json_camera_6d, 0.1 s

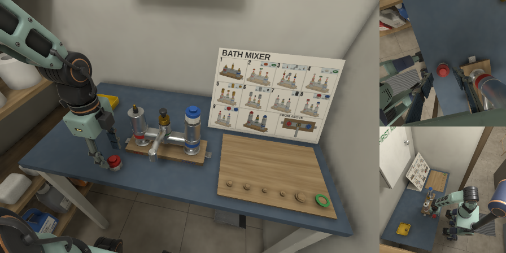R -247 82 551, -2 70 71, 21 -69 69, 60. Base. Camera 528, 2 -70 -71
{"arm": {"position": [-0.247, 0.082, 0.551], "rotation": [-0.977, -0.165, 0.137, 0.213, -0.692, 0.690], "gripper": 0.060}, "base": [0.000, 0.000, 0.000]}

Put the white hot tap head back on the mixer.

{"arm": {"position": [-0.247, 0.093, 0.564], "rotation": [-0.977, -0.163, 0.136, 0.212, -0.693, 0.689], "gripper": 0.060}, "base": [0.000, 0.000, 0.000]}
